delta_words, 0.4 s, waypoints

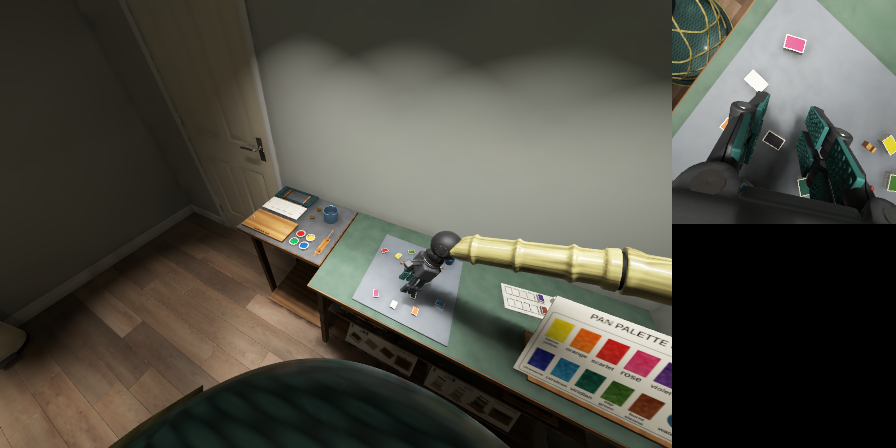R 266 732 447, -28 96 3, 12 1 99, 42. Camera 829, 0 69 72, 100 0 0

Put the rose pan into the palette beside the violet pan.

R left 114 down 28 away 5 ccw 2
